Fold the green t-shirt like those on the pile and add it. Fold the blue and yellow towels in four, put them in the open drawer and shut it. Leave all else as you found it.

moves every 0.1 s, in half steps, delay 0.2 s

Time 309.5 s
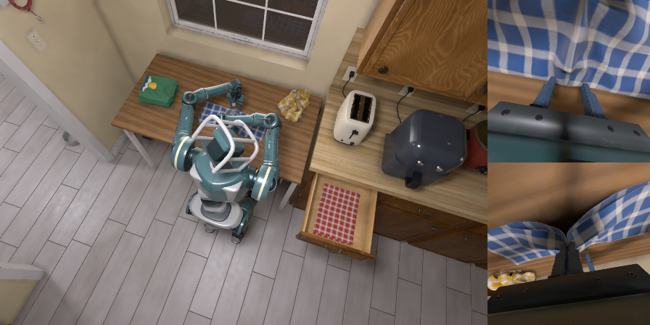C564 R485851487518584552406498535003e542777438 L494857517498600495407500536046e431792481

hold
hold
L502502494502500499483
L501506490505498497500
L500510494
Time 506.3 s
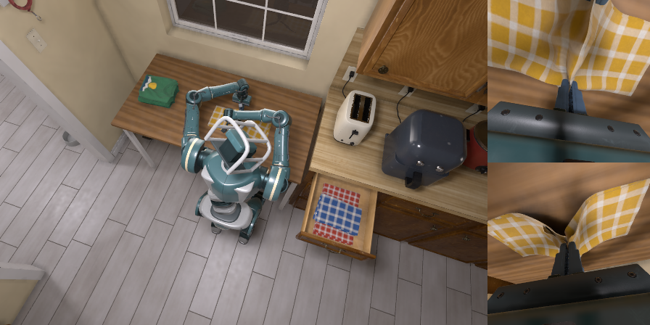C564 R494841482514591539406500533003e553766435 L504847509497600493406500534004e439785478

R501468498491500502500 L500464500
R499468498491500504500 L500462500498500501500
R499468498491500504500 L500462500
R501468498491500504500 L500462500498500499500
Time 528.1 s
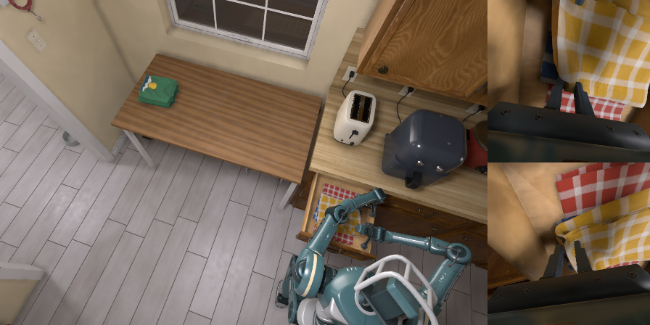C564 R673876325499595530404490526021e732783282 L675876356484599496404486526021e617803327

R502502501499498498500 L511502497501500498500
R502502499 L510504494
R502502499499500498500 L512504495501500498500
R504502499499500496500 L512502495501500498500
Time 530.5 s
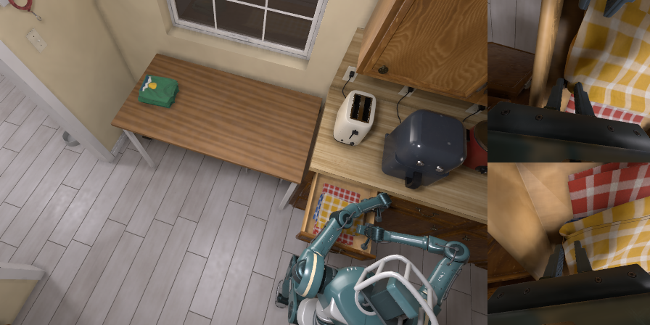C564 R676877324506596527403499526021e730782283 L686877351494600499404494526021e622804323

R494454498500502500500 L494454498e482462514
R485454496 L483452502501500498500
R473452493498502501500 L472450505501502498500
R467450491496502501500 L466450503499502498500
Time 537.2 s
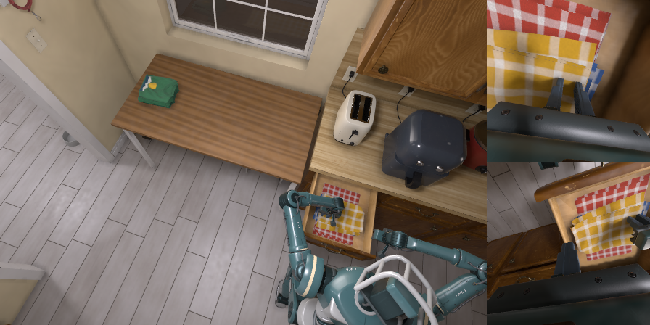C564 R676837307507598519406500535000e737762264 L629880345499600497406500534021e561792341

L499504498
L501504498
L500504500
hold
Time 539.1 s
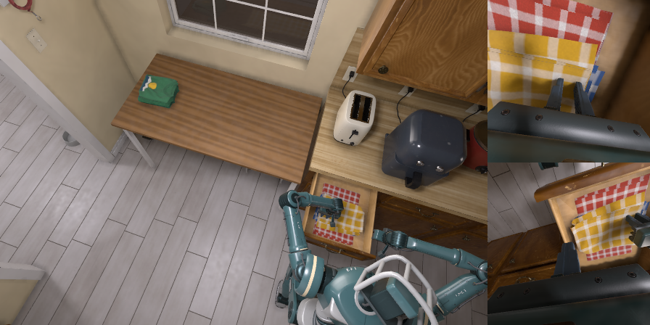C564 R676837307507598519406500535000e737762264 L629881344498600497406499533021e561793341

L498500491500496500500
L498500491500496500500
L498500491
L498500493500498500500
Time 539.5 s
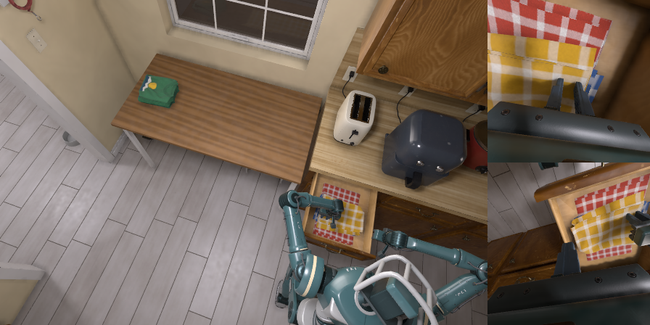C564 R676837307507598519406500535000e737762264 L628881342498600497405499531021e561793341

L499500496
hold
hold
hold
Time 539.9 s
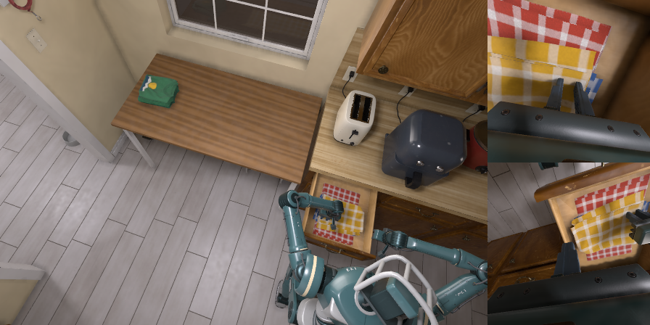C564 R676837307507598519406500535000e737762264 L628881341498600497405499531021e561793341

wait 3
L497502481498498499500
L493502465496496499500
L493502471
hold
L499502498
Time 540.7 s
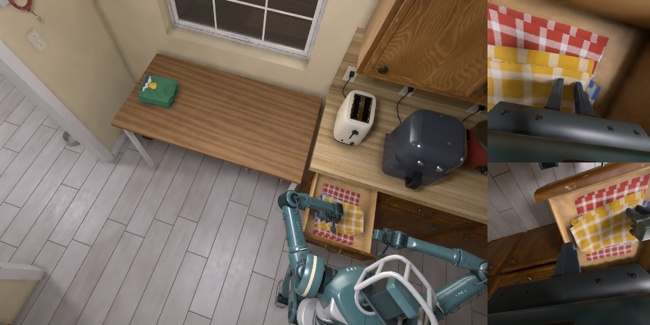C564 R676837307507598519406500535000e737762264 L627882336499600495404500529021e560793341

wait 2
L500500500
hold
L499500498
L494502490499500502500
L493502488
hold
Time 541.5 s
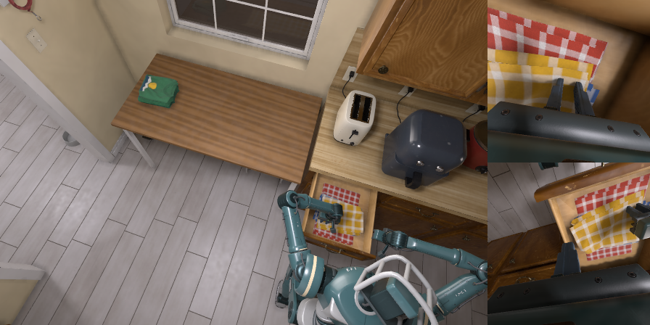C564 R676837307507598519406500535000e737762264 L626882335498600495404500529021e559793341

L499500498
hold
hold
L500480500498502499500
L499458502
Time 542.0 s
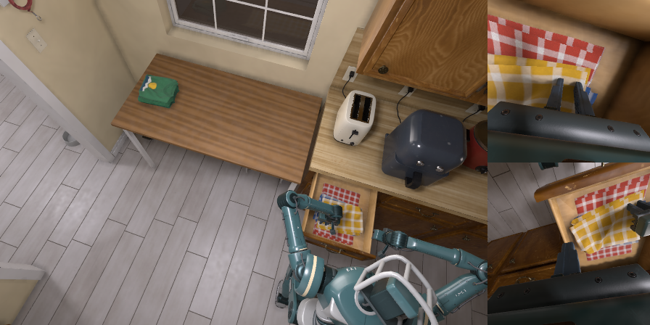C564 R676837307507598519406500535000e737762264 L626882334498600495404500529021e559793341

L501444504500502500500
L502442507502502499500
L504440509502502499500
L502440509502504499500e489464493
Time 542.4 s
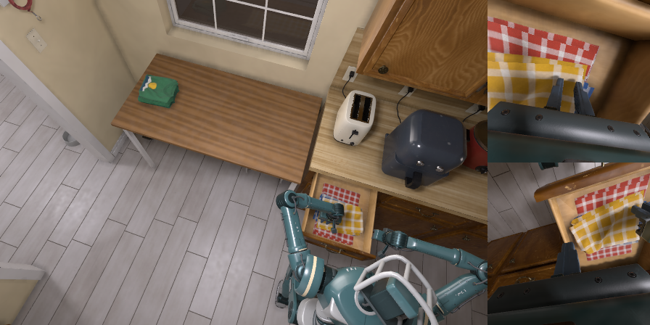C564 R676837307507598519406500535000e737762264 L626873334498600495405500530021e556788340

L502440509
L502442509502502501500
L503442511502502501500
L503442511502502499500
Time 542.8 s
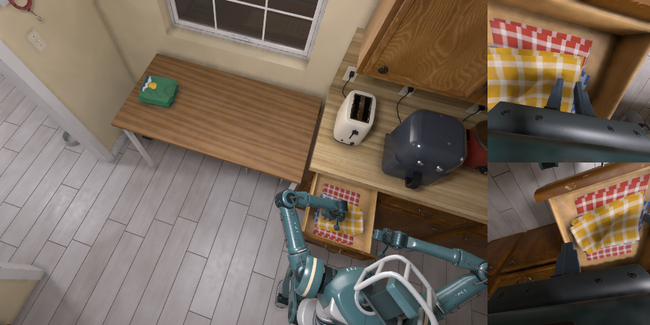C564 R676837307507598519406500535000e737762264 L626858337499600497405500532021e554781339

L502440509502502499500
L502440509
L502440509502502501500
L502446509502502499500e498474491
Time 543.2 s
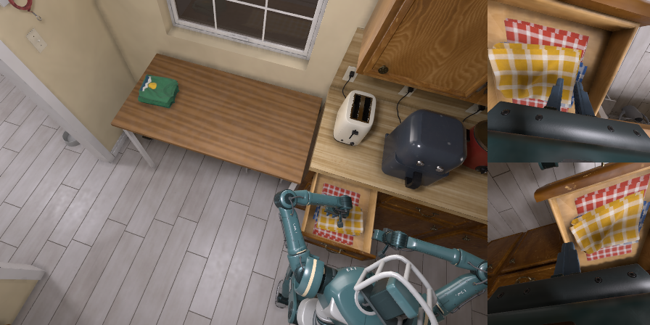C564 R676837307507598519406500535000e737762264 L627847338500600498406500534021e552776337

L501466504e498480493
L501488502500502500500
hold
hold
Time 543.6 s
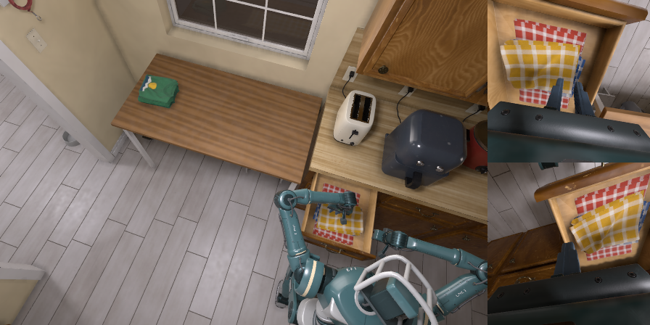C564 R676836307507598519406500535000e737761264 L627837340500600500406500535021e552772336

hold
hold
L524508511500498500500
L548518521500494500503
L558522524500494500500
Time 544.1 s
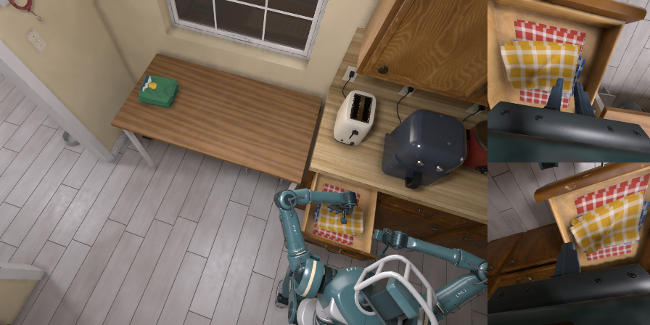C564 R676836307507598519406500535000e737761265 L629838341500600500406500535021e554772336

L558520524500494500500
L558520524500496500500
L558520524500496500500
L558522524500494500500
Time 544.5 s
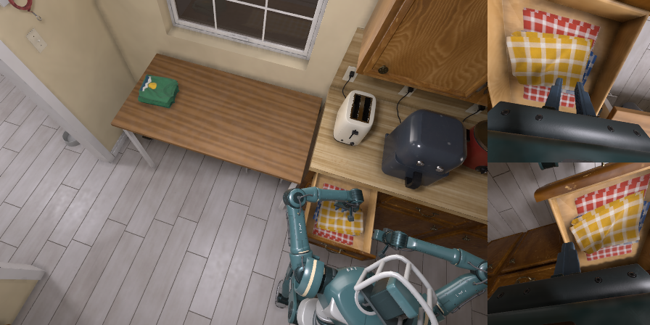C564 R676837307507598519406500535000e737761265 L640842345500600499405500531024e567775339

L558520524500494500503
L556520523500496500500
L556522523500496500500
L555536519
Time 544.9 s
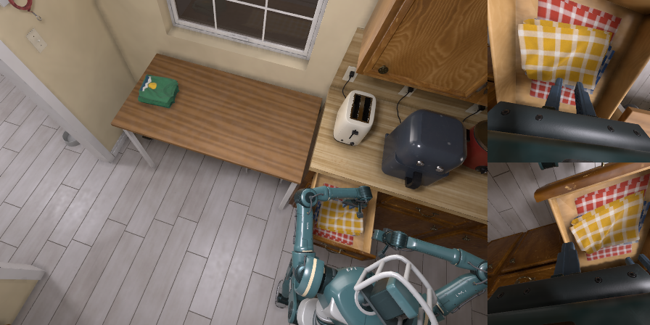C564 R676837307507598519406500535000e737761265 L652847350499600498404499527027e581779340

L553550512501498498500e558528493
L551558510
L551558511
L551560510500500500503
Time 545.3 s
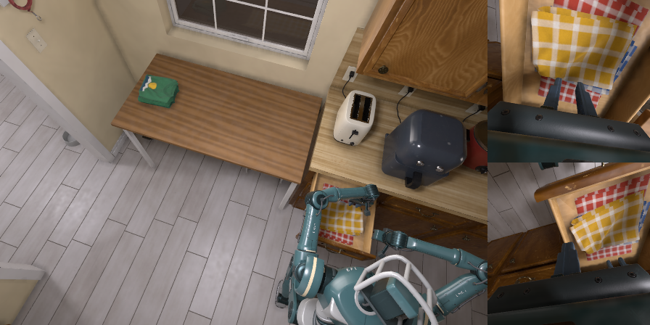C564 R676837307507598519406500535000e737762264 L664855353499600498403500526027e594786338

L547558509
L532554504
L516548502
L504530501
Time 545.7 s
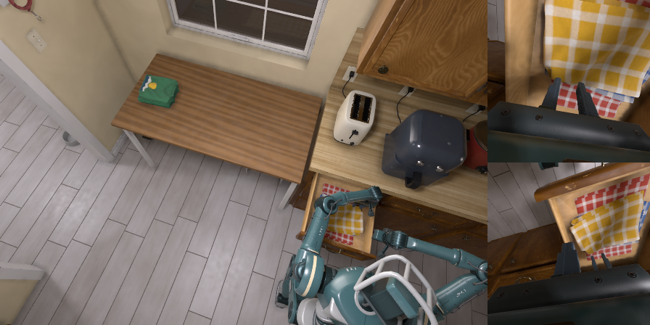C564 R676837307507598519406500535000e737762264 L675868355499600498403500526030e606796334

hold
hold
hold
hold
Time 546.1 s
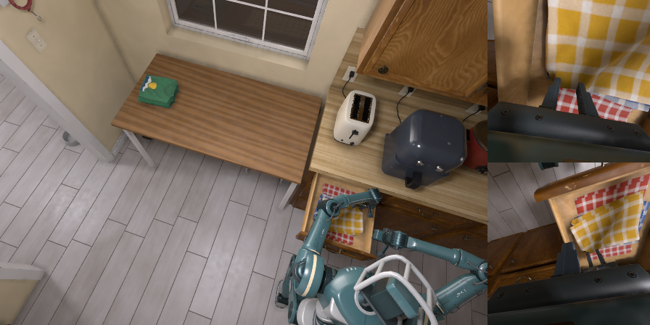C564 R676837307507598519406500535000e737762264 L676873355500600498403500526030e607798334

L502502501
L502506501
L504510499
L504510499
L502508499
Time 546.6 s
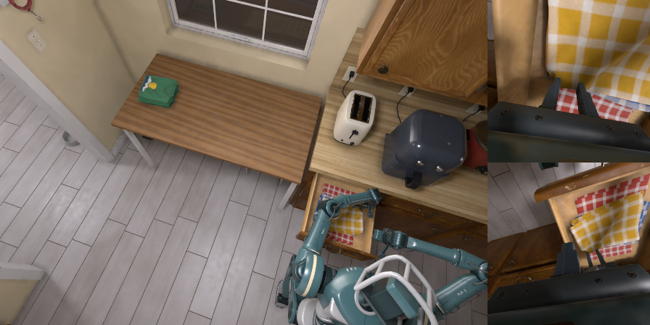C564 R676837307507598519406500535000e737762264 L676874355500600498403500526030e607799333

L502508499
L502508499500500500497
L502510499
L502508499
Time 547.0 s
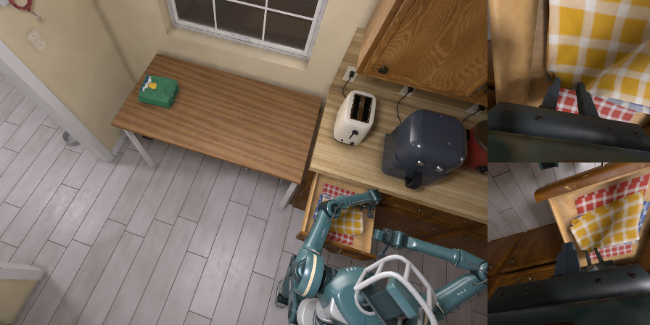C564 R676837307507598519406500535000e737762264 L677876355500600498403500526030e608800333

L502508499
L504508499
L504508499
L502508499
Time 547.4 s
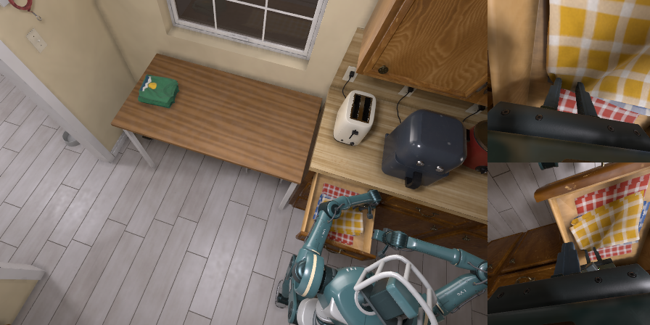C564 R676837307507598519406500535000e737762264 L677878355500600498403500526027e609801332

L502510499502502501503
L502510499502502501503
L502508499500500500500
L502508499500500500497
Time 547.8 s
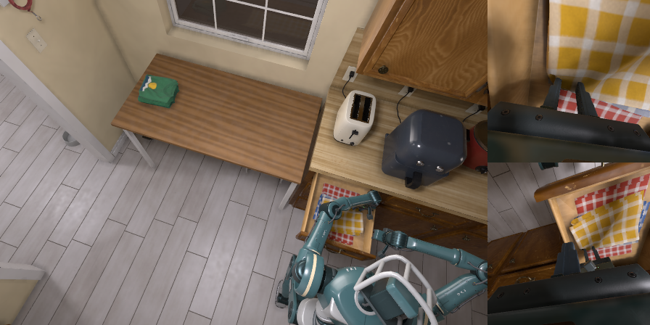C564 R676837307507598519406500535000e737762264 L678880354499600499404500526030e610802331

L504508499500500500500
L504510499
L502510499
hold
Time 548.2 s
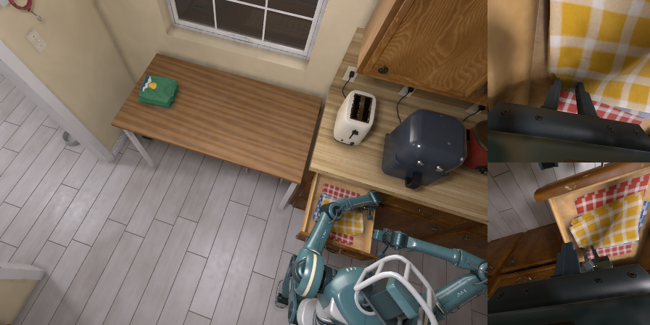C564 R676837307507598519406500535000e737762264 L679881354499600499403500526027e611804331

hold
L498504499500500500503
hold
L500500500
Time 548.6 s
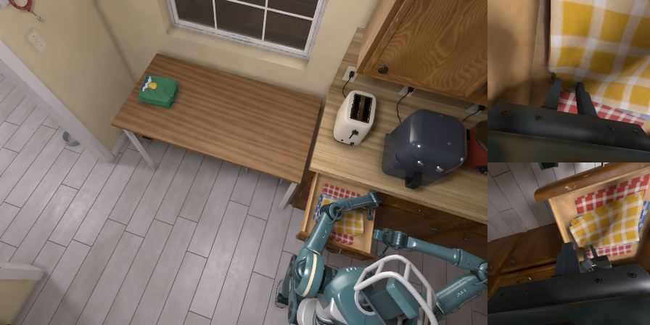C564 R676837307507598519406500535000e737762264 L679882354500600499404500526030e611804331

L500500500500500500497
hold
hold
hold
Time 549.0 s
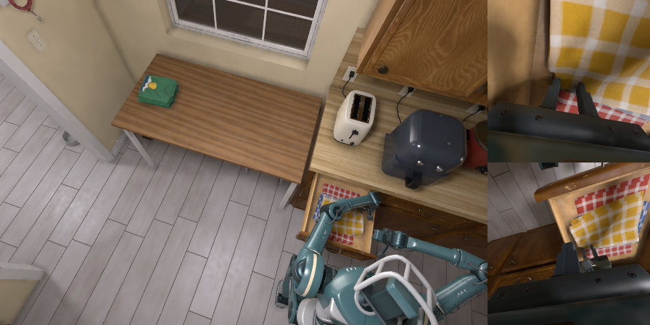C564 R676837307507598519406500535000e737762264 L679882354500600499403500526027e611804331

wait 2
L498474501499500502500
L498446501499500502503
L500432500
L499434498500500500497
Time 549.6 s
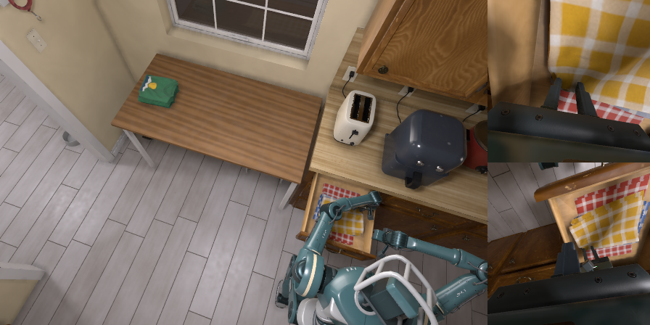C564 R676837307507598519406500535000e737762264 L679876354499600499403500526030e610800332

L482438499
L461440498500502500500
L452442495
L452442495500502500500
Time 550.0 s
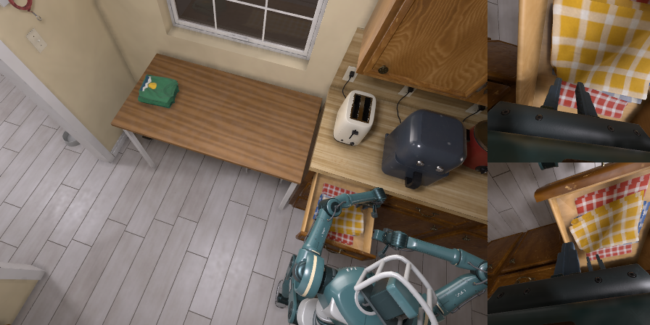C564 R676837307507598519406500535000e737762264 L675862354499600499404500527027e604791335

L453442496500504500500
L453442496
L452442493500502500503
L450444495500502500500
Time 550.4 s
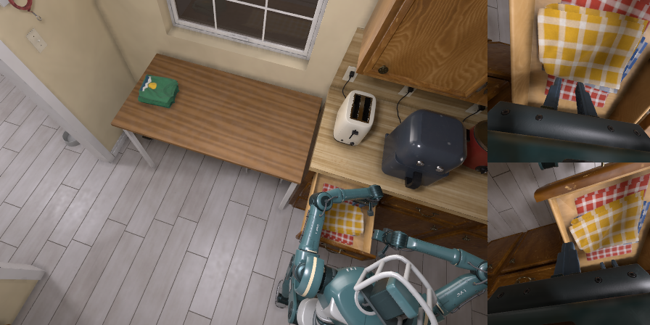C564 R676837307507598519406500535000e737762264 L663848353500600500404500529027e591783338

L438454494502502501500
L423464492504502499500e417468501
L416468490507502498500e412466495
L414470489507502498500
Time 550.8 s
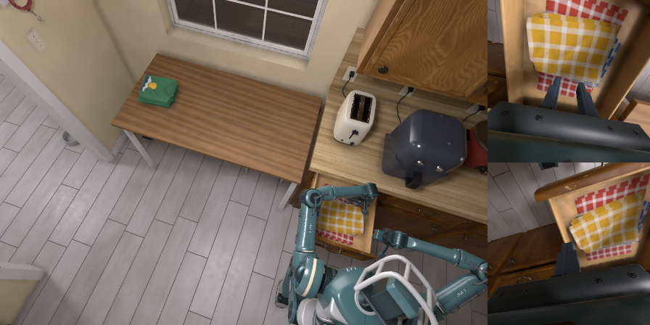C564 R676837307507598519406500535000e737762264 L648839352501600502405500530030e576775339

L414470489504504499500
L414470489504504499503
L416468490504502499500
L416470488504502499500
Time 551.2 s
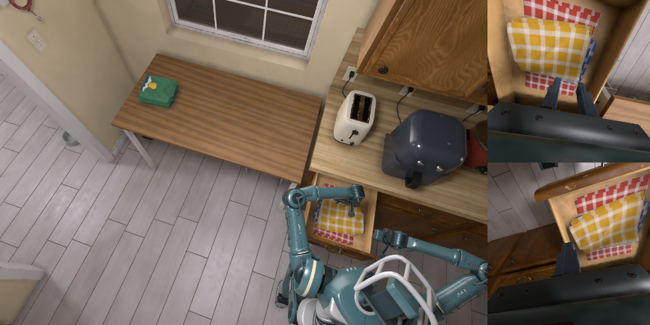C564 R676837307507598519406500535000e737762264 L632833350502600506405500532031e556771336

L416470490504502499500
L414470489506502500500e415500461
L414470489506502500500e417502455
L422472490504502499500e425508455
